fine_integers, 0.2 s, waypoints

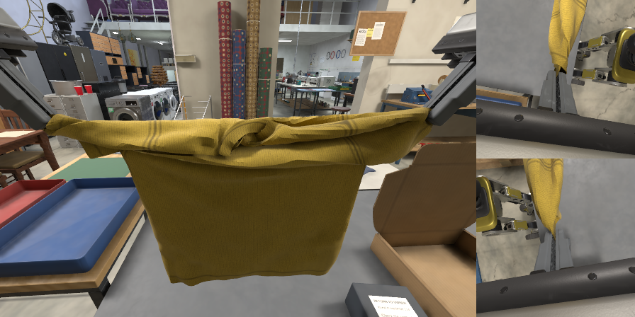R 362 -271 466, 0 50 -86, 100 0 0, 3. L 363 213 467, 0 -50 -87, -100 0 0, 2. Base. Head -3 25. Camera 132 -5 515, 90 -5 -42, -5 -100 0
36227,-27110,46551,-19271,-19270,-5232,302,36280,21348,46703,19300,-19259,5198,241,0,0,0,-527,4383

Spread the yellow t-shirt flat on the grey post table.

34550,-27137,44859,-19224,-19279,-5220,8,34522,21398,44975,19287,-19249,5167,282,-2,2,3,-526,4390
